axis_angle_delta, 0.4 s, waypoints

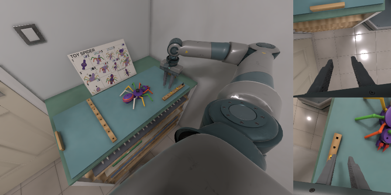R 439 -499 899, 0 0 -100, 98 18 0, 33. L 510 363 928, 0 -1 -100, -100 -6 0, 50. Base. Head -39 49. Camera 114 -50 1387, 51 -41 -76, -63 -78 0

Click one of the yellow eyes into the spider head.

right position: -3.2 -2.8 -2.3; rotation: 0.01 0.00 -1.00 16.3
left position: 0.0 0.0 0.0
head: 0.1 0.0
